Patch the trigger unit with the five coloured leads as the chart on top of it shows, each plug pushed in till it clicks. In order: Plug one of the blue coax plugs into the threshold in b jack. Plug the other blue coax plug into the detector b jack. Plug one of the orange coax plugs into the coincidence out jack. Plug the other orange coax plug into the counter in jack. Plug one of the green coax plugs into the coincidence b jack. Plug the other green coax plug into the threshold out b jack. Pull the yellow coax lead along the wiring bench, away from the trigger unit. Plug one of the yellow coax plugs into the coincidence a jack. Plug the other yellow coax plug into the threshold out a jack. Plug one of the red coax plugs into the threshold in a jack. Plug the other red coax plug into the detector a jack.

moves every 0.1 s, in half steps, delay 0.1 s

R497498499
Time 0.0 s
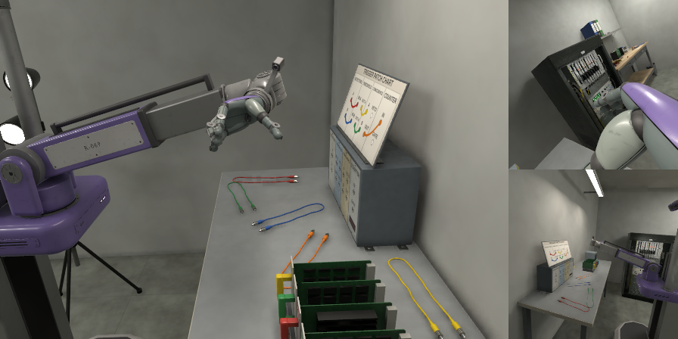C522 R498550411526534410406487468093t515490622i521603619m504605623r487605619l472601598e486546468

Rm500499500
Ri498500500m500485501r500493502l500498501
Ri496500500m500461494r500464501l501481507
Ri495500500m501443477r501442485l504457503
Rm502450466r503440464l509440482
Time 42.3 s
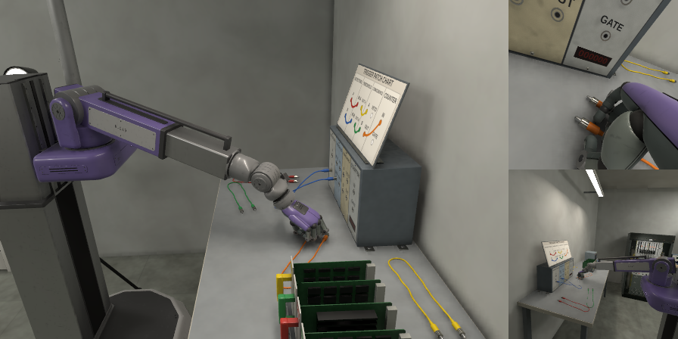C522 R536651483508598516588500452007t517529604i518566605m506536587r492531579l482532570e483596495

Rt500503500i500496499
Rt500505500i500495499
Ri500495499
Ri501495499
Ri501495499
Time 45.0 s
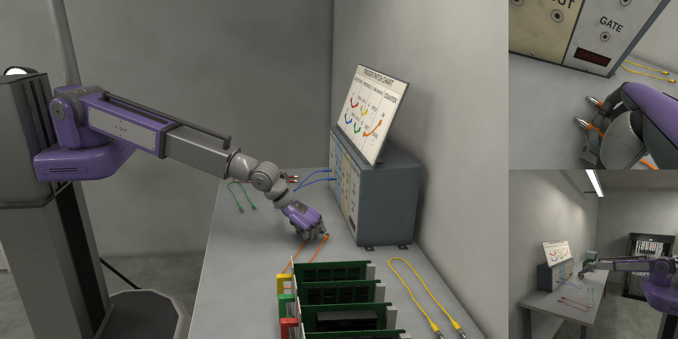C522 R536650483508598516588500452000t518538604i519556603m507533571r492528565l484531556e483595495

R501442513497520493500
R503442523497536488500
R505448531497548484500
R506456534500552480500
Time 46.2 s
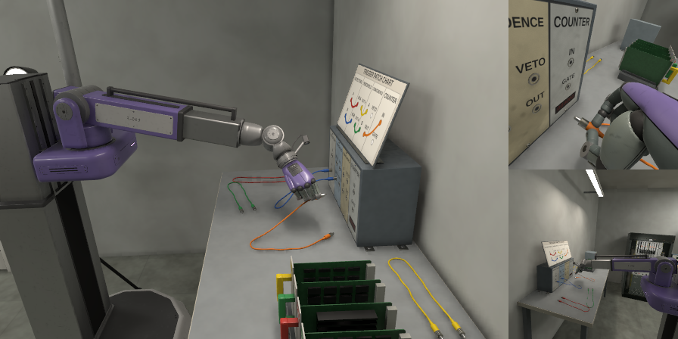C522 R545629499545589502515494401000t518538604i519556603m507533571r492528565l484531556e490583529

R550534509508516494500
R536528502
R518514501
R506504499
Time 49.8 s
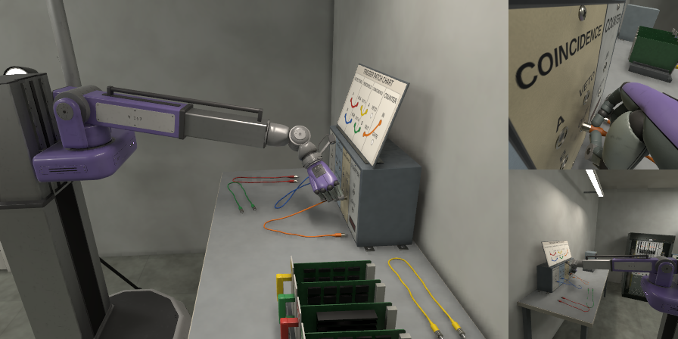C522 R563631501549587502505500400000t513539604i519557604m507533570r492529564l483531556e509585531

hold
hold
hold
hold
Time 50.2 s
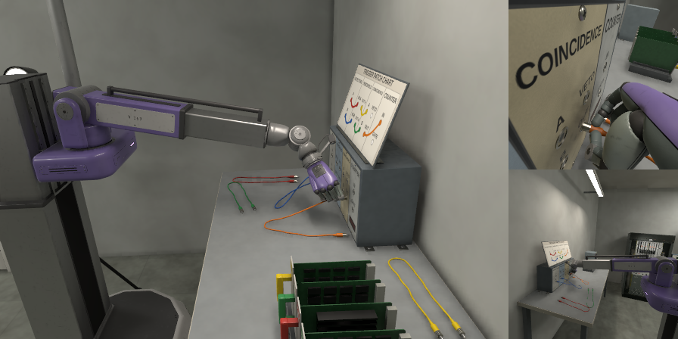C522 R563631501549587502505500400000t513539604i519557604m507533570r492529564l483531556e509585531

hold
hold
R504498500t505516490i504484488r500500499l500500501
R499496498t501504498i501496498l500500501
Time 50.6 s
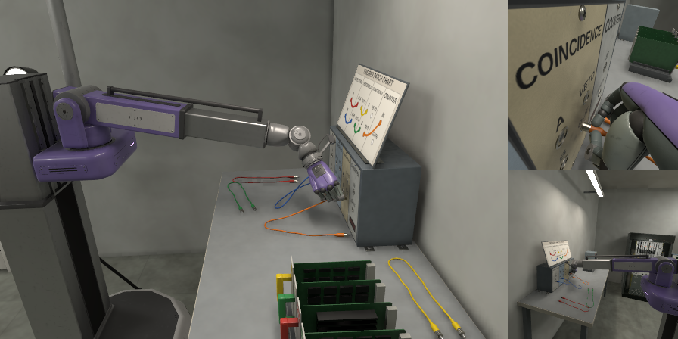C522 R563631501549587502505500400000t513539604i519557604m507533570r492529564l483531556e509585531

R497498499t500499500i500501500r499500500l501500500
R497496499r499500500l501500500
R493486499t500499499i500501500r500500499
R484472498t500499499i500501500r500500499
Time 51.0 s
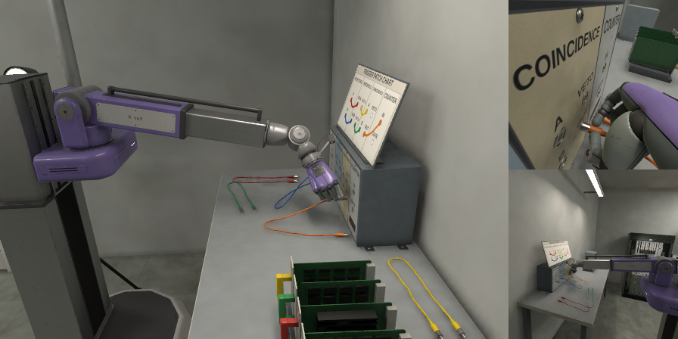C522 R562631501549587503505500400000t513537605i519558604m507533570r491528565l483531556e508585531

R466458493499498503500t500496500i499504501m500500501r501500500l500500501
R452450484498494505500t502493501i499507501m500501507r500501504l499500504
R440456458495486518500t503493502i499507501m499502509r500501506l500500505
R438474433494476531500t503496500i499504500m499502509l500501509
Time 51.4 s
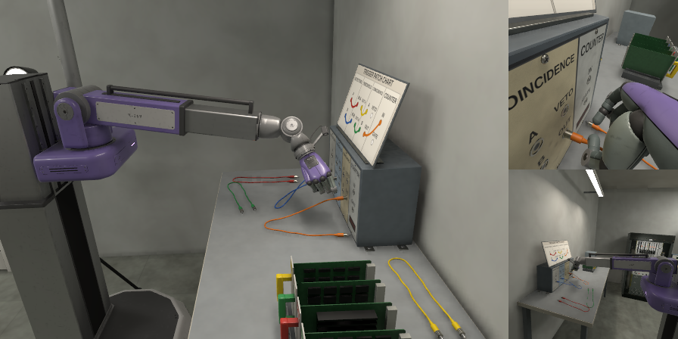C522 R555622499547588503508499400001t514532604i518563605m507533574r492529567l483531558e503578529

R458518423495474535500r499502508l500501507
R483560427498476529500t501500499m500501503r500501503l500500506
R512584447498484520500m500501503r500501503l500500505
R524580470m500501503r500501503
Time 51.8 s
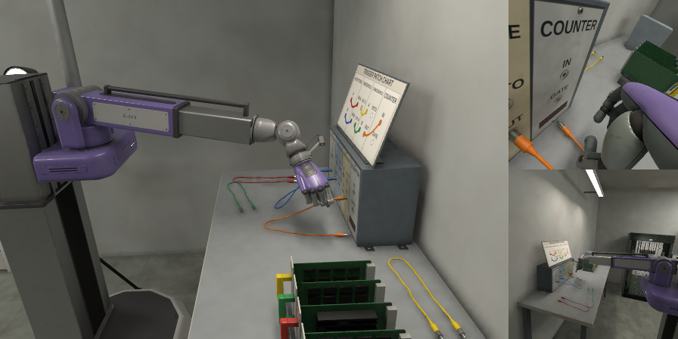C522 R548629484526596506525500403006t517529604i518566605m507535581r492530575l483531566e499577515

R519564489m500501503
R507546497m500501503l500501502
R500524500
Rm500501502
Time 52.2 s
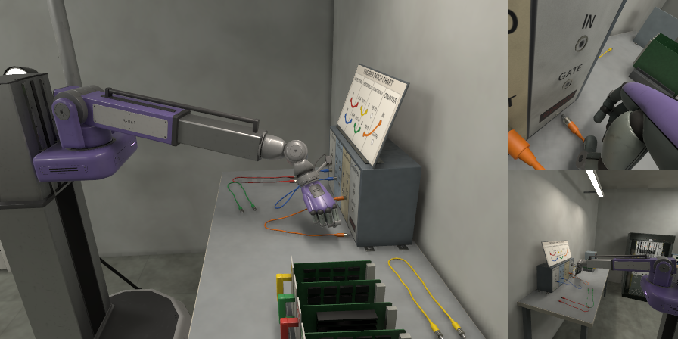C522 R551642482523597506527500404007t517529604i518566605m507536585r492531578l482531569e505588511

Rm500500502l500501501
hold
hold
R510504498500502500500
R520512496502506499500
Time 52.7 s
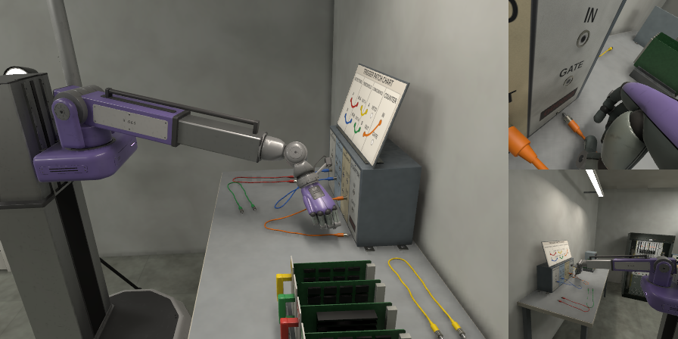C522 R551642482523597506526500404007t517529604i518566605m507536587r492532578l482532570e505589511

R526522495502508499500
R525526498500506500500
R517526499500504500500
R506524499
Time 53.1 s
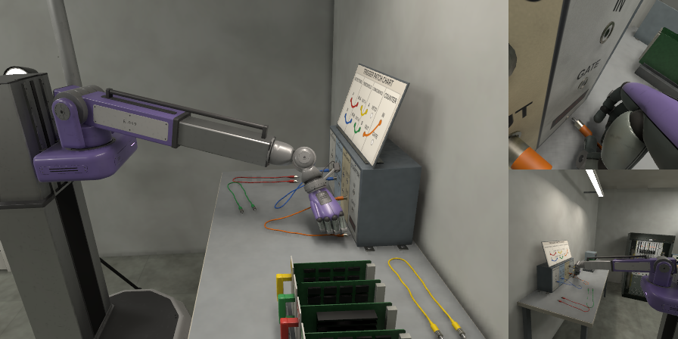C522 R557647481523597506522500402007t517529604i518566605m507536587r492532578l482532570e511593511

R500518500
R497510499
R497504499
hold
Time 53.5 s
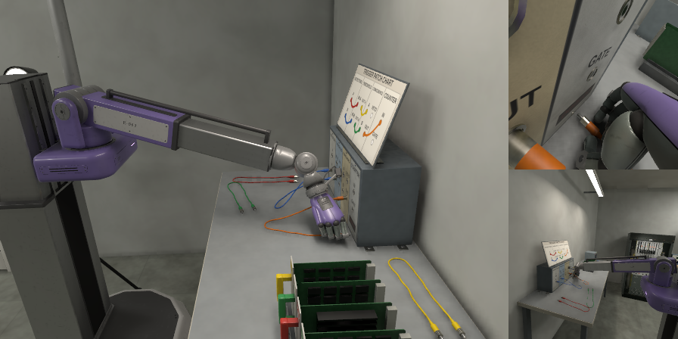C522 R557651481524597506521501402007t517529604i518566605m507536587r492532578l482532570e512597511

hold
Rt500502500i500498500
Rt501505500i501495499
hold
Rt500503500i501495499
Rt500502500i501496499
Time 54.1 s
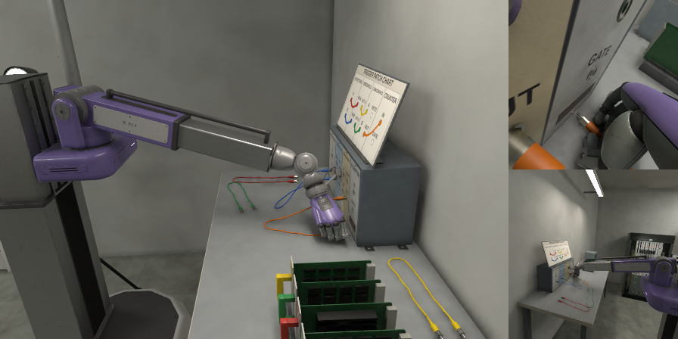C522 R557651481524597506521501402001t518533604i518562604m507536587r492532578l482532570e512597511

Ri501496500
R498498501i500498500
R498502501t501507495i501492495m500500498r500499498l500500499
R498504501t502517489i503484488m500498496r500499496l501499497
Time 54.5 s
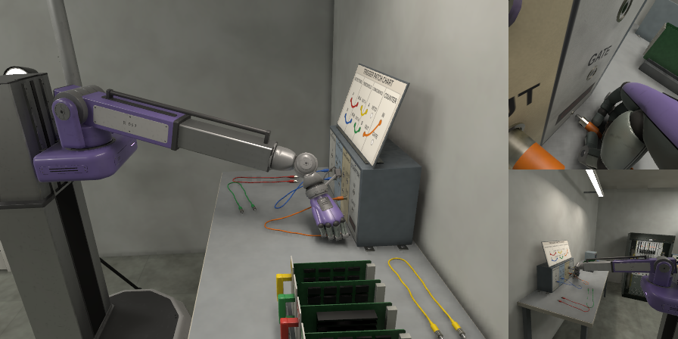C522 R557651481524597506521501402000t518534605i519559604m507536587r492532578l482532570e512597511

R498506501t503523484i505480483m500498496l502499496
R497506499i505482485m500498496r500499496l502499496
R497506499t503524484i504481486m500498496r500499496l502500496
Rm500498496r500499496l501499496
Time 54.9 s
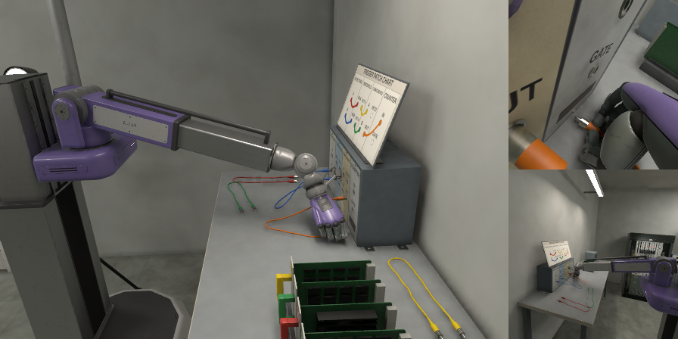C522 R557652481524597506522500402000t518537603i520555601m507534583r492530574l483531566e512598511

Ri505481485m500499496r500499496l501499496
Rt503523483m500499496r500499496l500499496
Rm500499496r500499496
Rm500499496r500499496
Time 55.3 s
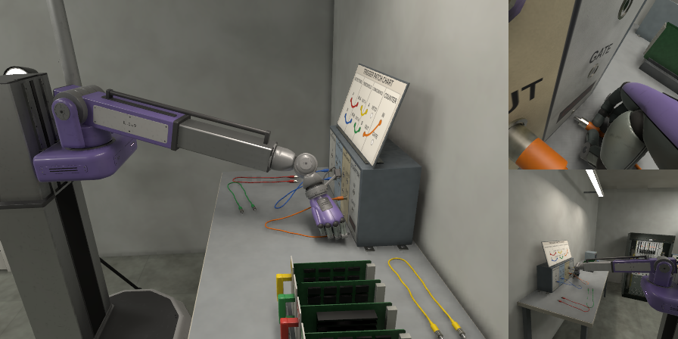C522 R557651481524597506522500402000t518538603i519556602m507532578r492529570l484530560e512598511

R499506498m500499496r500499496l500501499
hold
Rm500500497r500500497l500501499
hold
hold
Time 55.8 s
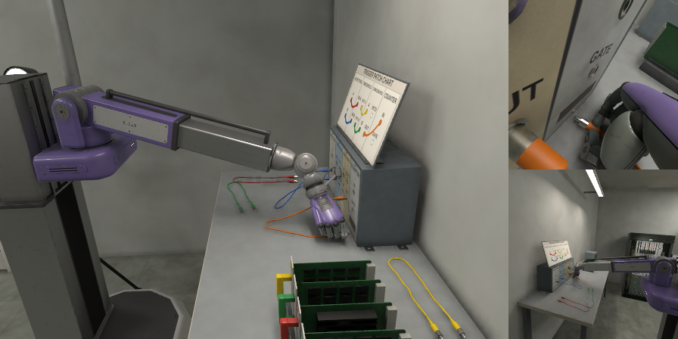C522 R557651481524597506521500402000t518538603i519556602m507531572r492528565l483531557e512598511

R499494498t504523482i505480485m500501498r500501498l501500500
R495486498
R483474501
R470458506
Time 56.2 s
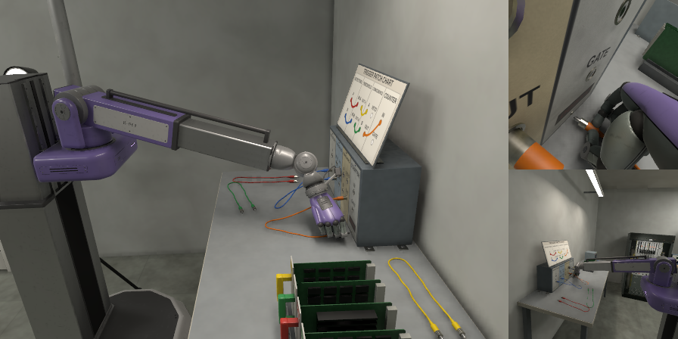C522 R557650481524597506521501402000t518538604i519556603m507532569r492529564l483531557e512597511

R461436510
R460416513
R458398514500502496500
R457390512500506491500
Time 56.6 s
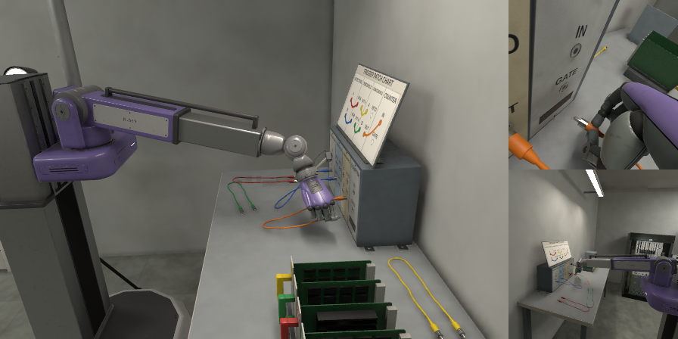C522 R548633484525597506521500402000t518538604i519556603m507532569r492529564l483531556e502582513

R468394501500512476500t504523480i505480483r499500498
R487412490504518463500
R520460485505516465500
R546508486504512474500
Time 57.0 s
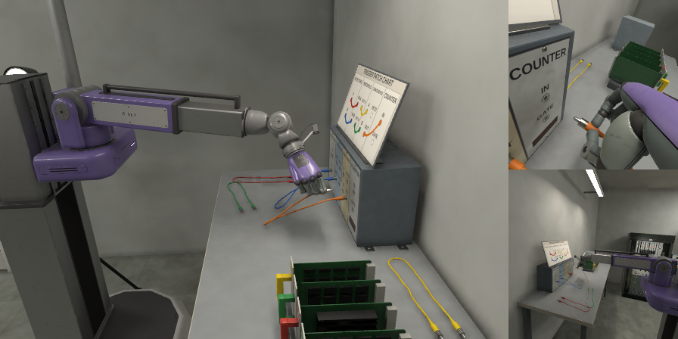C522 R545616483542591504512499401000t518538604i519556603m507532569r492529564l483531556e494571515

R553530492503506486500
R540528498
R520514500
hold
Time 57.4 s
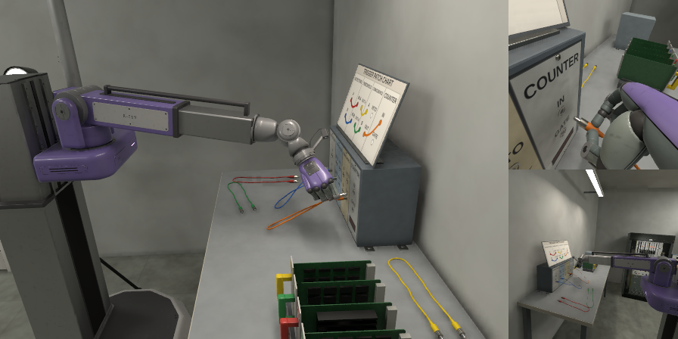C522 R555621482550587504508500400000t518538604i519556603m507532569r492529564l483531556e500576514

hold
R497498499
hold
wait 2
R504492500500502500500
